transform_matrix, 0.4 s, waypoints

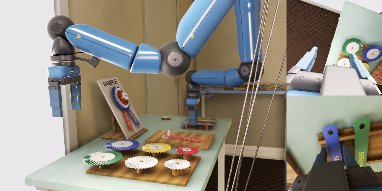R 297 -376 31, 0 0 -100, -11 -99 0, 46. L 578 343 228, 0 0 -100, 0 -100 0, 94. Base. Camera 143 1074 375, 27 -95 -14, -96 -27 -4
right matrix: 0.994 -0.109 -0.004 0.297 -0.109 -0.994 0.001 -0.376 -0.005 -0.001 -1.000 0.031; gripper: 0.046
left matrix: 1.000 0.000 0.000 0.578 0.000 -1.000 0.000 0.343 0.000 0.000 -1.000 0.228; gripper: 0.094
base: 0.000 0.000 0.000

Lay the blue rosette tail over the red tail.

right matrix: 0.995 -0.103 0.001 0.297 -0.103 -0.995 0.000 -0.376 0.000 0.000 -1.000 0.032; gripper: 0.034
